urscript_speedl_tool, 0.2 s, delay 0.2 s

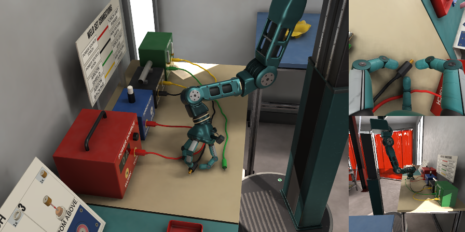R 12 929 878, -32 74 -59, -94 -34 7, 41, tips 0 -29 136, 25 14 136, -25 14 137. Base. Camera 943, -3 62 78, 100 5 0

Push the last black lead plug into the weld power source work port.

speedl(in_tool([-0.002, -0.001, 0.003, 0.00, 0.00, 0.00]), a=5)
rq_move(193)
set_thumb([0.000, 0.020, 0.000])
set_index([-0.016, -0.007, 0.000])
set_middle([0.018, -0.006, 0.000])
set_base([0.000, 0.000, 0.00])
